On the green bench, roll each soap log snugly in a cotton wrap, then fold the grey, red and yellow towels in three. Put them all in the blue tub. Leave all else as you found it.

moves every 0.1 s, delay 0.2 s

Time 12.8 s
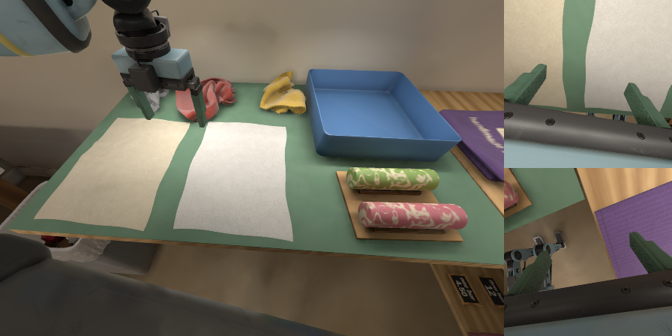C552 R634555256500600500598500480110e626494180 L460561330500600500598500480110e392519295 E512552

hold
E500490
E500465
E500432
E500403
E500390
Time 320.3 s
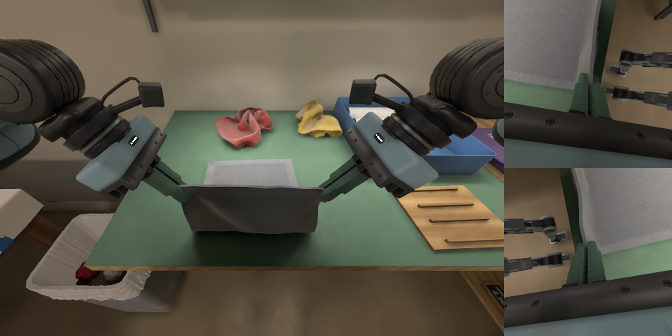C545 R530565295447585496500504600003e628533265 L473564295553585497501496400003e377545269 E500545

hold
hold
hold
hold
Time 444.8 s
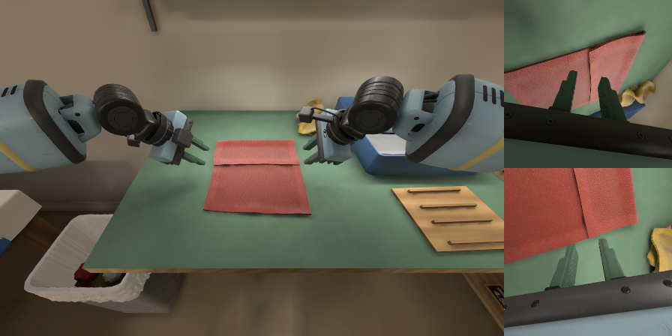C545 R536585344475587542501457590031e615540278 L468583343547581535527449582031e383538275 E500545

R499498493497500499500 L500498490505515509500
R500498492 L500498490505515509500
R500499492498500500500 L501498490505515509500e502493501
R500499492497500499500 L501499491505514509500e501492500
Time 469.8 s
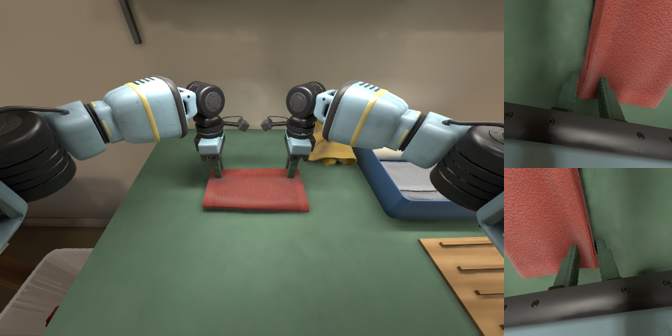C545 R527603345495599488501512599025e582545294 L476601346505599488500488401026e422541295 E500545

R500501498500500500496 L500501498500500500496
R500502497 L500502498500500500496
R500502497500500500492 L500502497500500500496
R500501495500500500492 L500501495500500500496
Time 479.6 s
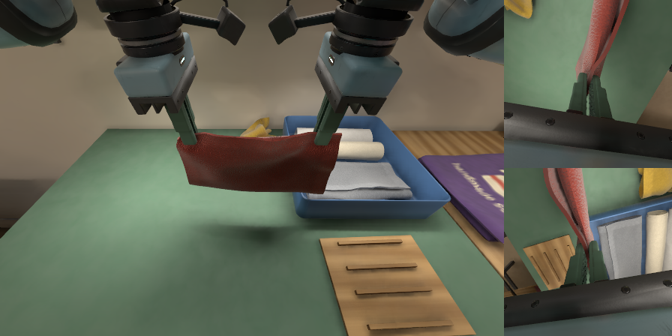C545 R527546310495600509500491600006e601516283 L475545311505599509499509400006e404509281 E500545

B500473500
B500476500
B500479500
B500483499
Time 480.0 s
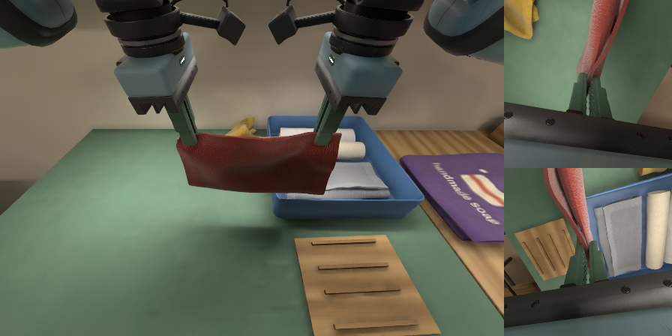C545 R527546310495600509500492600006e600516283 L475545311505600509499509400006e403509280 E500545

B500486499
B500490500
B500494500
hold
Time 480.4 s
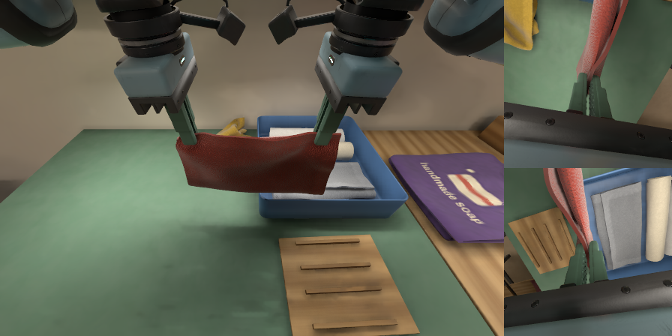C545 R527546310495600509500491600006e600516283 L475545311505600509499509400006e403509280 E500545

hold
hold
hold
hold
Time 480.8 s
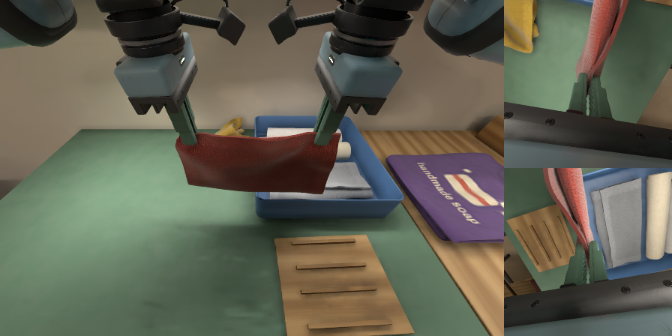C545 R527546310495600509500491600006e599516283 L475545311505599509499509400006e403509280 E500545

hold
R504500501 L504500500
R508499501e508495494 L508500501
R512499501501500500500e511492491 L512499501
R513499501e512495491 L513499501501500500500
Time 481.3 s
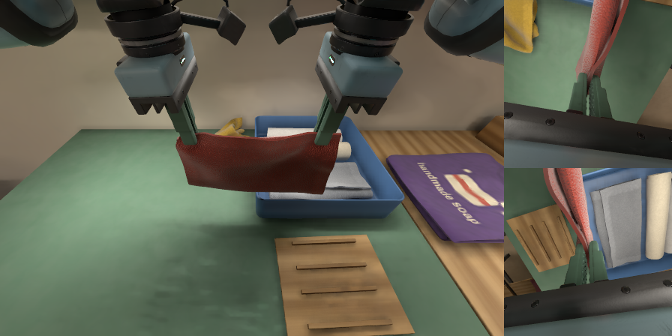C545 R528546310495600508500492600006e601516282 L477545311505599509499509400006e404509281 E500545

R513499502e511499493 L513499502
R514499503501500500500 L514499502
R516499503 L516500502501499500500
R517500502501500500500 L517500502
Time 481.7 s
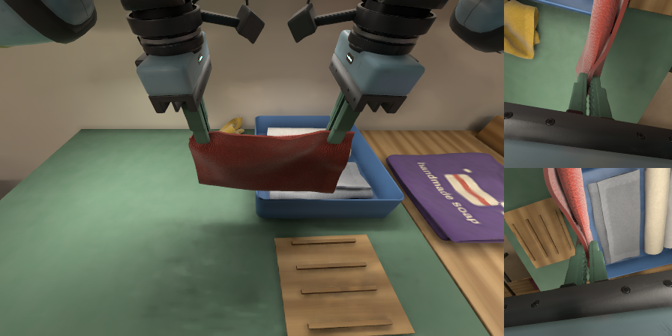C545 R534546311495599509500491600006e606515279 L482544311505599509499509400006e409508283 E500545

R518500502 L518499503501500500500
R519499503502499500500 L519499503
R520499504 L520500503502500500500
R521500504 L521500504e518495502
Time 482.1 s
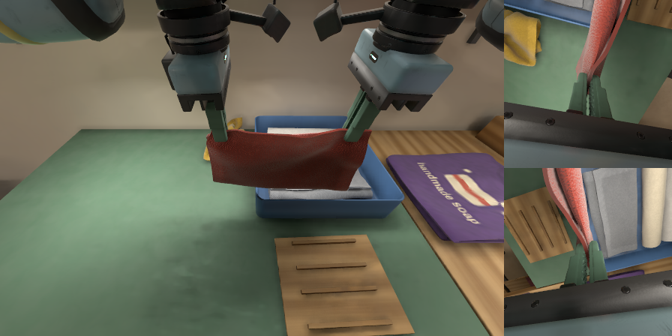C545 R541546312495599510500490599006e611517276 L490544312505599510500510401006e416507285 E500545

R522500505501500500500 L522500504
R523500506502500500500 L523500505501500499500
R523501506e514502488 L523501505502500499500
R523502506502500500500 L523502506
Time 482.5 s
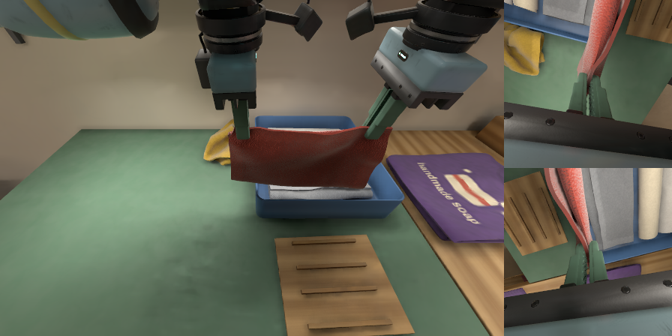C545 R551546314495599512499488599006e617519272 L499544314505599512500512401006e425506286 E500545

R523502506 L522503506502500500500
R522504506502500500500 L522504507
R520506507 L520506507502500500500
R517508507 L518509507
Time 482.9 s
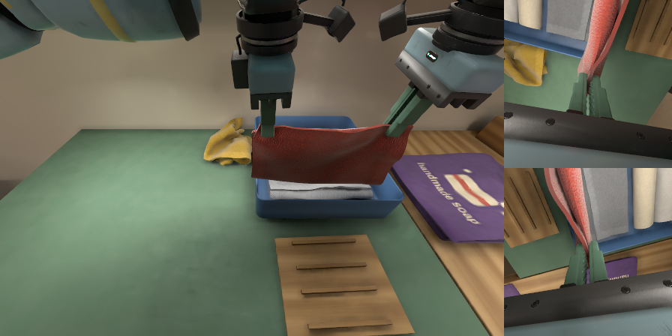C545 R561547317495599514499486599006e623521267 L509545317505599514500514401006e435506288 E500545

R514511507501500500500 L514511506
R512513506 L512513507e511504501
R509515506 L509515507501500500500
R506516506 L506516505
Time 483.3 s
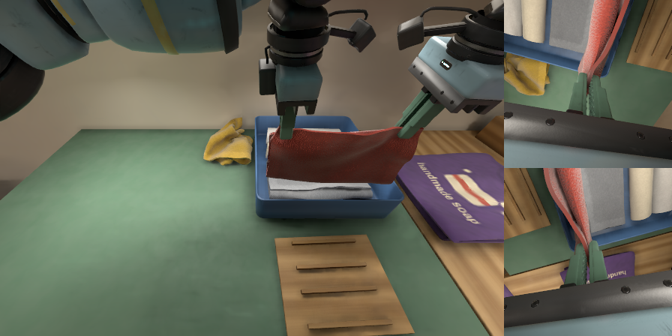C545 R568551320495599515499485599006e626525265 L516550320505599515500515401006e442508288 E500545

R504517505 L503517504
R502518504 L502517504
R501517503 L502517503
R501516502 L501516502
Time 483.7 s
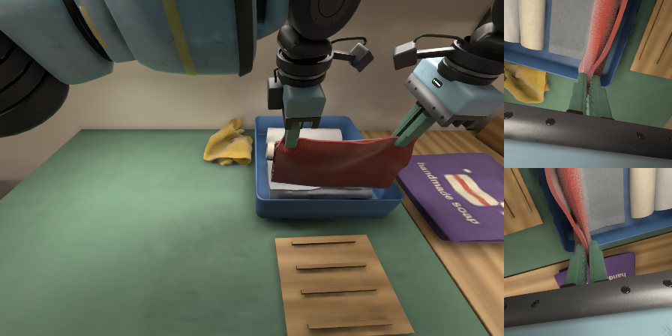C545 R570558322495599515499485599006e628528264 L519557322505599515500515401006e443512290 E500545

R501514501e502503498 L500514501
R500513501e502502498 L499513500
R499511500 L499512500
R500510500 L500510500
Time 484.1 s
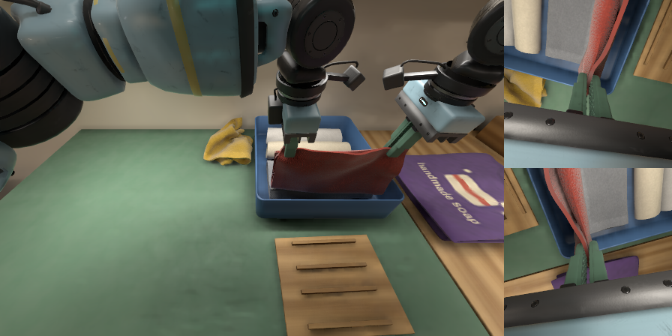C545 R571565323495599515499485599006e628530264 L519563323505599516500516401006e443515291 E500545

hold
R500501500
hold
L500500500
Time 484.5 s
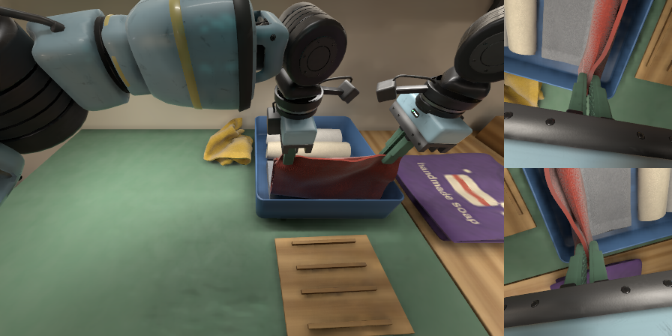C545 R570568323495599515499485599006e629532263 L519567323505599516500516401006e443517292 E500545

hold
hold
hold
hold
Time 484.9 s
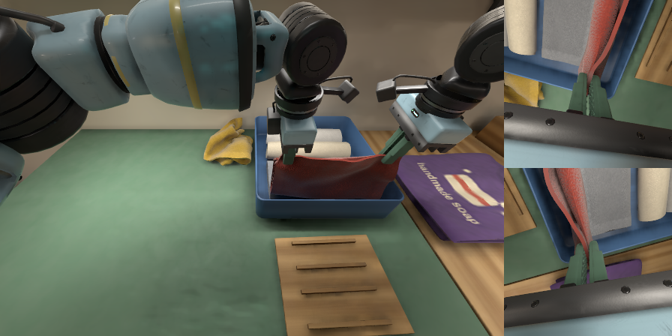C545 R570568323495599515499485599006e629532263 L519567323505599516500516401006e443517292 E500545

R500504502 L500504502
R500508505 L500508504
R500511507 L500512506
R500512507 L500512508e502504501
R500513509 L500513509e503504501
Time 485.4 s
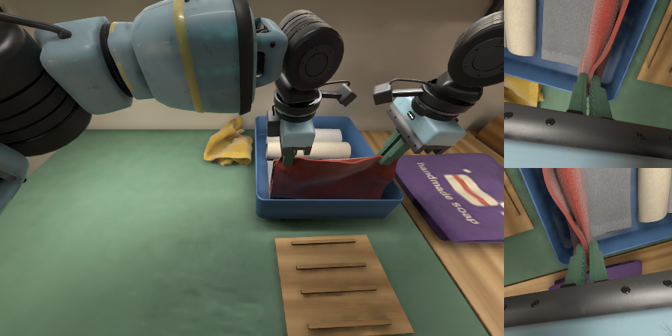C545 R570571325495599515499485599006e628533264 L519570324505599515500515401006e443519292 E500545

R500513511 L500513510
R500514513 L499514512
R500514514500501500500 L500513515499500500500
R501513516 L500513516
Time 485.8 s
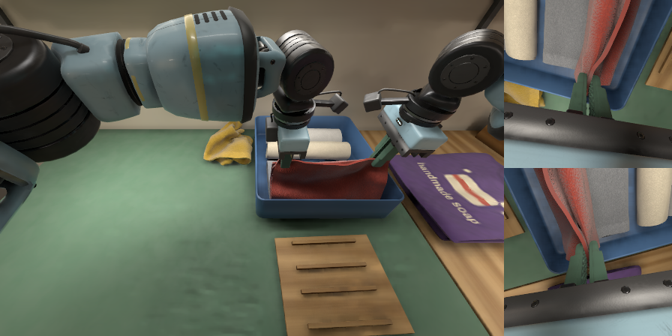C545 R570577329495599515499485599006e627535266 L519576329505599515500515401006e444522293 E500545

R500513516500500500500 L500513516
R500512516 L500513516500500500500
R500513516499500500500 L500513516499500500500
R500513516e491500509 L500513515
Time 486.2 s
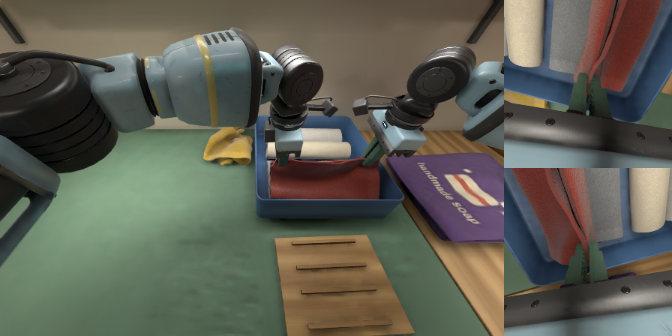C545 R570582336495599514499486599006e624537270 L519581336505599514500514401006e448527294 E500545

R500513515e492501508 L500513515499500500500
R500512514500500500500 L500512514
R500513513499500500500 L500512512499500500500
R500511512 L500511512
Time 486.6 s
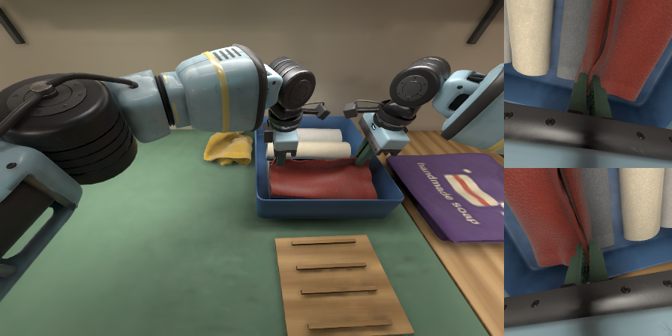C545 R570588343495599512499488599006e620539274 L519587343505599512500512401006e452532294 E500545

R500510510500500500500 L500510511
R500509509500500500500 L499509509500500500500
R500508508 L500507507499500500500
L500504504
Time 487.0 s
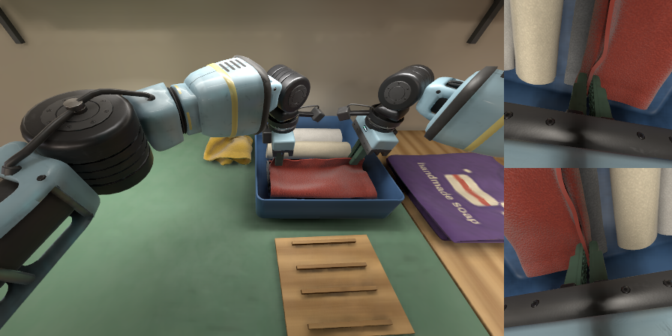C545 R570593347494599511499489599006e616541277 L519591347505599511500511401006e456535293 E500545

R500501501500500500500 L500502501
hold
hold
R500500502500500500510 L500500502500500499510
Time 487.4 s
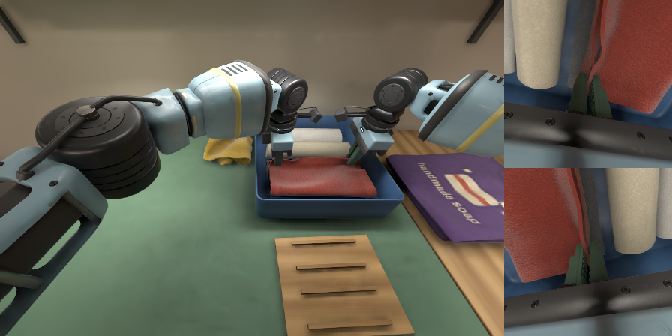C545 R570594348494599511499489599006e616541278 L519593348505599510500510401006e457536293 E500545

R501501504500500500515 L500501503500500498515
R500501504 L500501504500500497500
R500501504500500500507 L500501504500500498507
R500501504 L500501504500500498500
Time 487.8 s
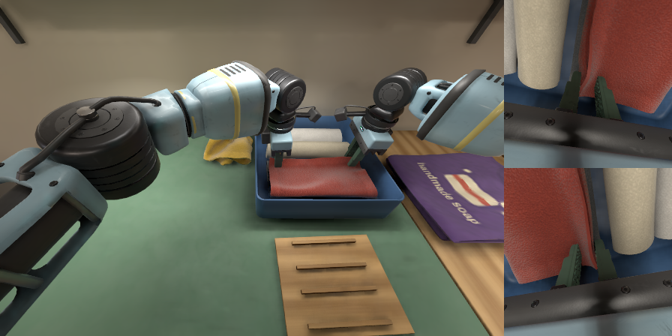C545 R570594350494599510499489599021e615541278 L519593349508599510501510401021e457537293 E500545

R500501503 L500501503500500498500
R500501502
R500500501 L500500501501500499500
R500497500501500500500 L501497501
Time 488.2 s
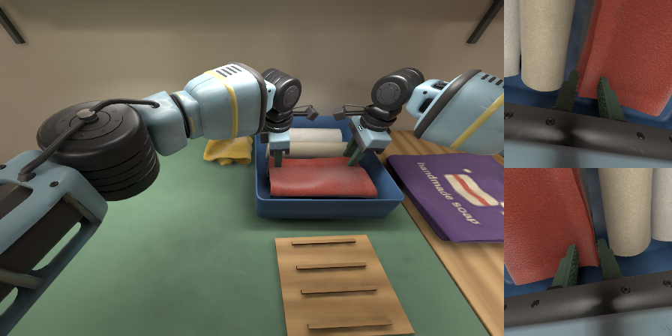C545 R570595351494599510499490599028e614542279 L519593351510599510501510401028e456538293 E500545

R500492501502500500500 L500493501502501498500
R500488501503500501500 L500489500503501496500e487491503
R500486501503500501500 L500487501503500495500e486489502
R500485500503500501500 L500485501503500496500
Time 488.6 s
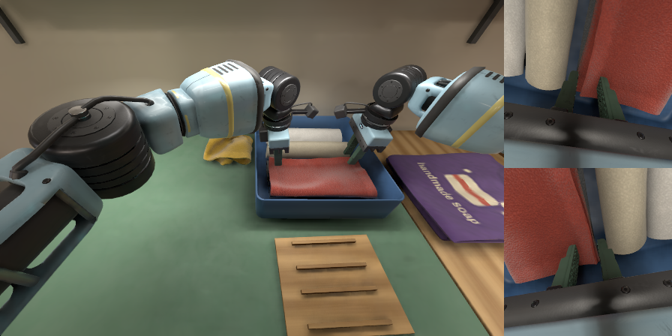C545 R570592351494599513499487599028e615541278 L519590351514598513500513401028e453536294 E500545

R499484500503500501500 L500484500503501496500
R499484498503500501500 L499484499503501496500
R499484497503500501500 L499484497503501496500
R499485496503500501500 L499484496503501496500
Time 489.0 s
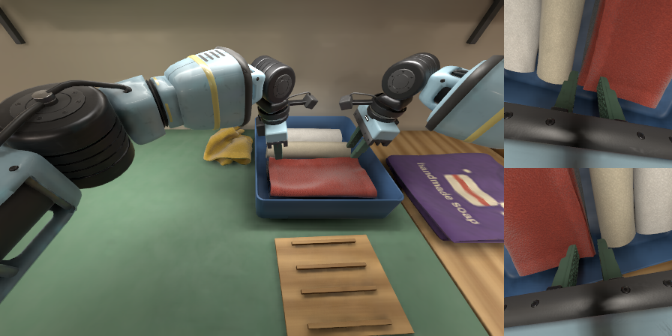C545 R570585351492598518500482598028e616538277 L519584351520596518501518402028e447532295 E500545

R499486496503500501500 L499485496503501496500
R499489496 L499488496502500497500
R499492497501500500500e502493498 L499492497501500498500
R499496498 L499496499
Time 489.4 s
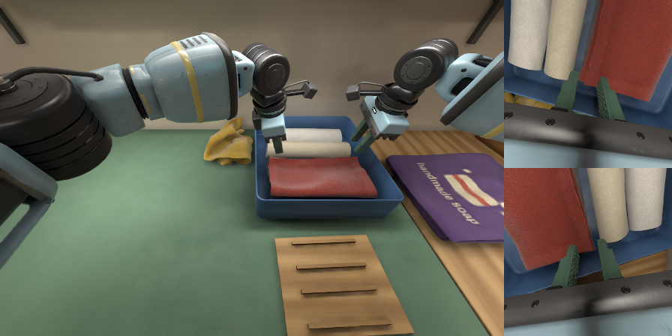C545 R570579350491597522500478598028e619537275 L518578349525594522501522402028e441529295 E500545

hold
L501499500
hold
R500500500
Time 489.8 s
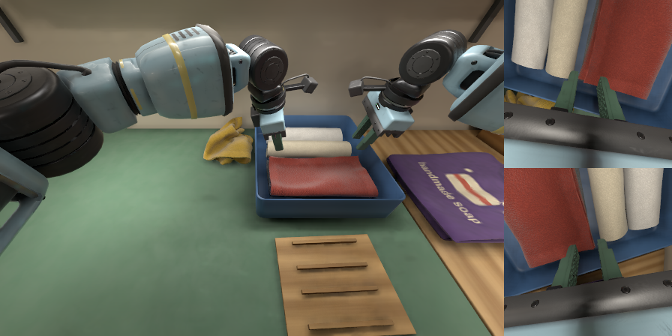C545 R569577349491597522500478597028e619534274 L518576349526594522501522403028e440528294 E500545

hold
R499498498500499501500 L496499499
R497495493500499502500 L490497498501500500500e490494500
R495492489499500502500 L484495498501499500500e482491498
R494490486499500503500 L481494497501498500500
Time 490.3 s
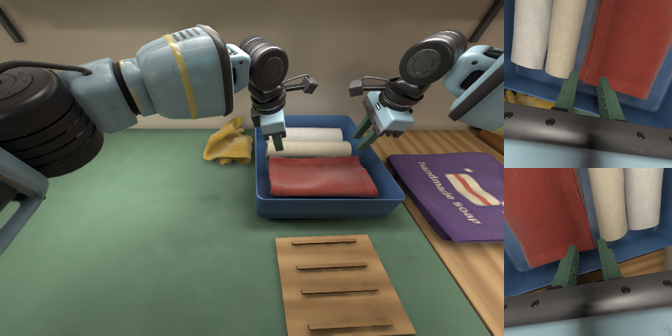C545 R569577348490597522499478597028e620534273 L517575348526594522501522403028e437527294 E500545

R493490485499499504503 L479494497501498500503
R492489483499499504500 L477493497501499501500
R491487482498499504500 L475492497501498501500
R491487480498499504500 L473493497501498500500
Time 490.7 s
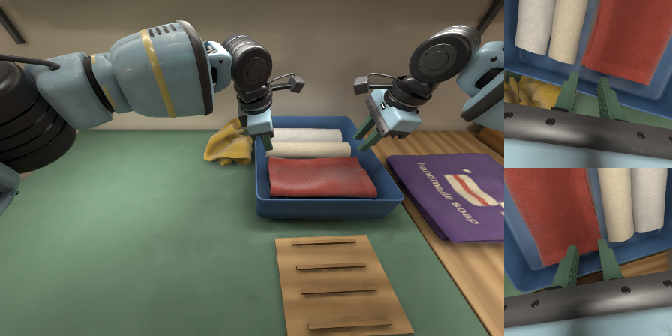C545 R566573342485597521500479598031e623534271 L509574347525594524503524403031e428526294 E500545

R490487480499499505500 L473494498501498500500
R490487479498499505500 L471494499501498501500
R489488478498499505503 L471495500501498501503e476494492
R489488477498499506500 L470496502502498501500
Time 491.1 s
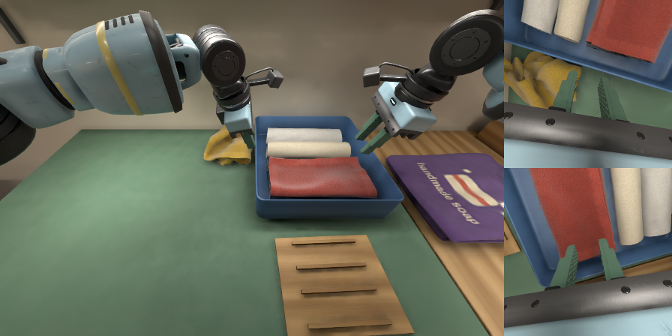C545 R562567333479596519500481598031e626533268 L497571346524593527506526404031e417524291 E500545

R488489476498498507500 L470497504502498501500
R488490475498498507500 L470498506501497501500
R488491475498499507500 L469500508501497501500
R488491475498499507500e508499489 L469501509501497501500
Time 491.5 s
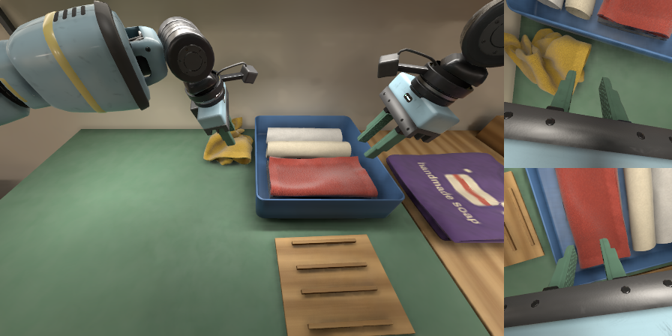C545 R557562323470594516499483599034e629533264 L484569347522593530509529405034e407523288 E500545

R487492476498499507503e507498490 L470502510501498501503
R488493476498499507500e507501490 L471503511501498501500
R488495476497499507500e507501490 L472505512501497501500
R488495477497499507500 L473505513501497502500
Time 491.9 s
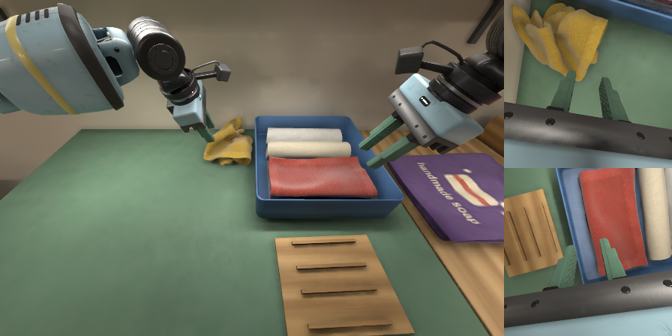C545 R552558312460591513500486599037e632533259 L470569351519593533512531406037e400525285 E500545

R489494479498499507500 L475503512502498501500
R490496480499499507500 L476504512501498501500
R490496480499499506503 L478504512501498501503e494499496
R491496482498499505500 L480504511501498501500e495500497
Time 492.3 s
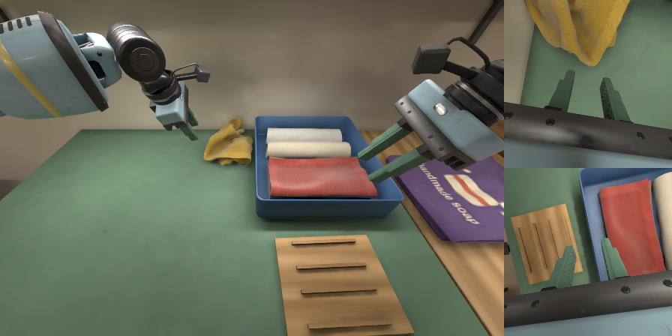C545 R547556302451587510500489599037e635534255 L459571357517592535515533407037e396527283 E500545

R492497484499499505500 L481503510501498501500e495501497
R493498486499499504500 L484503509501498501500e496504498
R495498490499500503500 L489502506e497504499
L495501502e499501500
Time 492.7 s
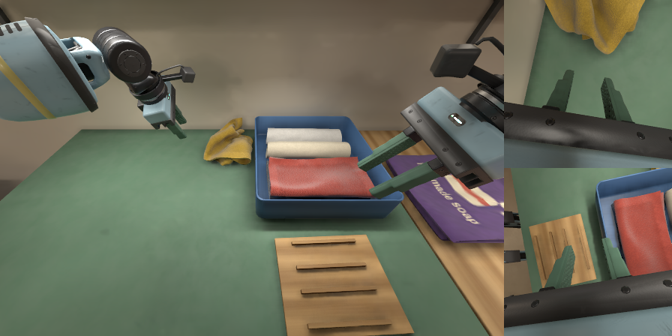C545 R543555295444583508499490600040e637535252 L450573361514592536517534407040e394527282 E500545

hold
R500501500 L500501500
hold
hold
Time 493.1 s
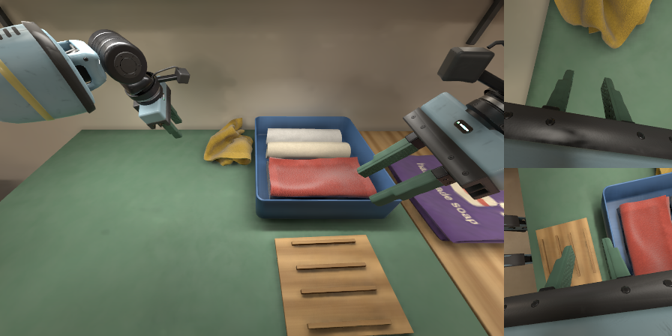C545 R542555293443582507500491600040e637535252 L448574362514592537518534408040e393528282 E500545

L501501500499500497500
L502503501497499494500
L501505502496498492500
L503506502495498491497
L503508503494498489497
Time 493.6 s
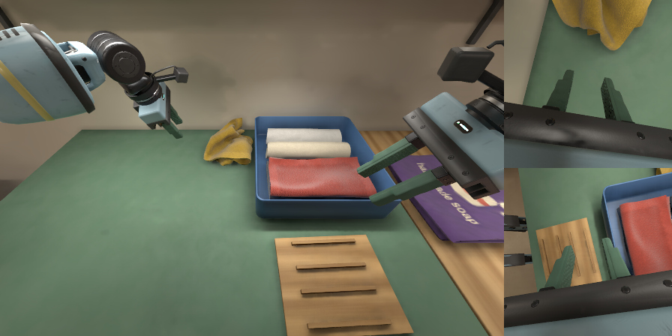C545 R542555293443582507500491600040e637535252 L449574363519592534521531407040e393530282 E500545

L505509504493498487500
L505510505493497486500
L505511505493497486500
L505512506493498486500
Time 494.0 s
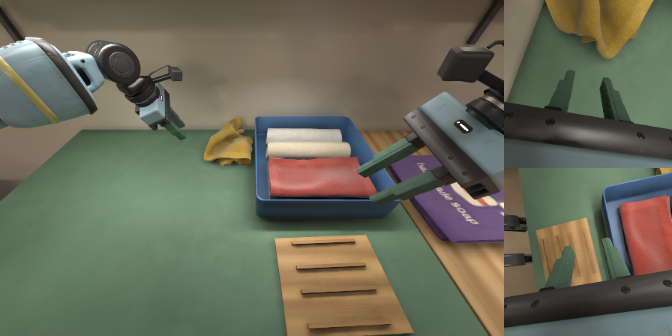C545 R542555293443582507500491600040e637535252 L450578364534590527528518406037e394536283 E500545

L506512507493498487497
L507513507493497487500
L507513508494497487500
L508515511498495489500
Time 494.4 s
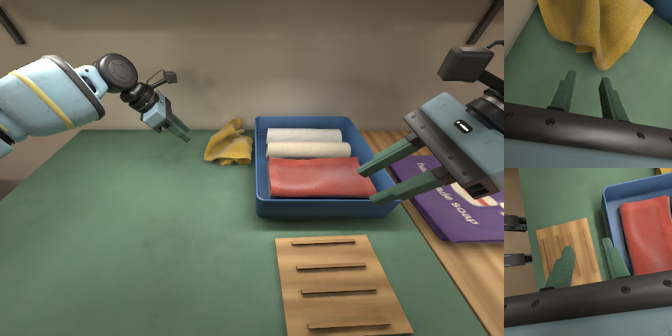C545 R542555293443582507500491600040e637535252 L453583367551584519533501406034e397543286 E500545

L510516514502492491500e503513502
L511516513503492493500e501511500
L510513512503494494500
L509511510503495496500
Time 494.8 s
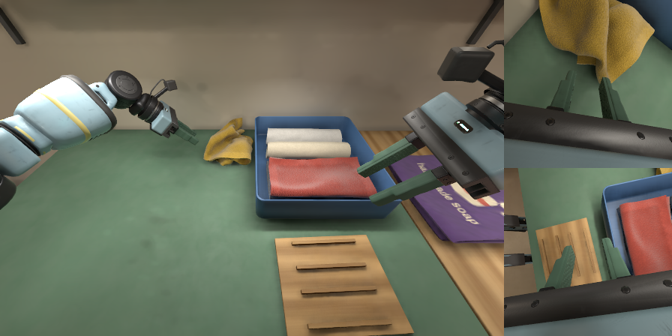C545 R542554293443582507500491600040e637535252 L457589372562575522541493409034e400549287 E500545

L506508507502496497500
L504504503
hold
hold
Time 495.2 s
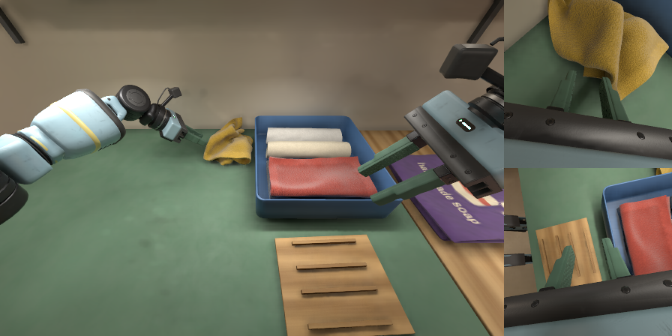C545 R542554293443582507500491600040e637535252 L460593376565571529546493412034e401552287 E500545

hold
L501501501
L503503502500500500497
L506505502
L506507502
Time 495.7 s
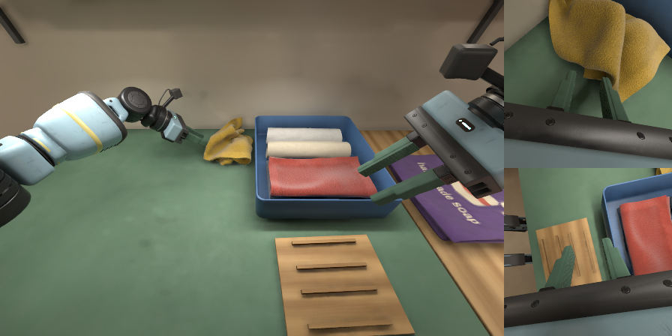C545 R542554293443582507500491600040e637535252 L460594376565571529546494412033e402552287 E500545

L506507502
L507507502
L507507502
L506507502
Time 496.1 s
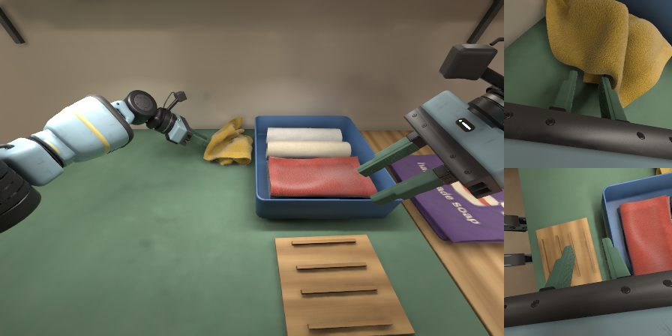C545 R542554293443582507500491600040e637535252 L463596377565571529546493412031e405554288 E500545

L505505502
L504504502
L502502501
hold
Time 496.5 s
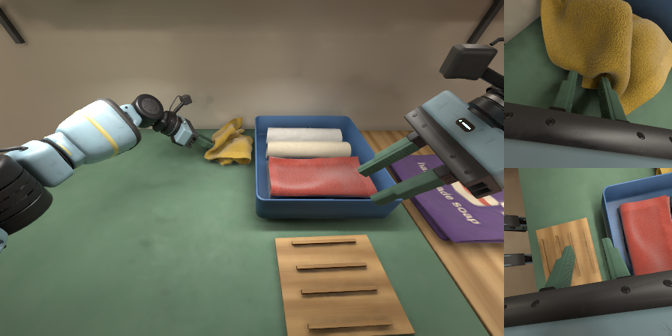C545 R542554293443582507500491600040e637535252 L466599378565571529546493412031e407555289 E500545

hold
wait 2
L501501500
L501502501
hold
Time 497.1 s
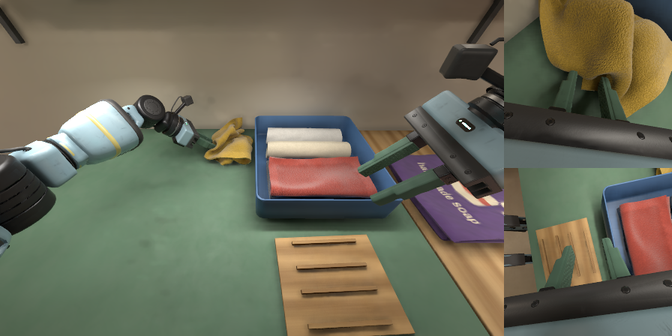C545 R542554293443582507500491600040e637535252 L466599378565571529546493412031e408555289 E500545

L501501500
L502501500
hold
hold
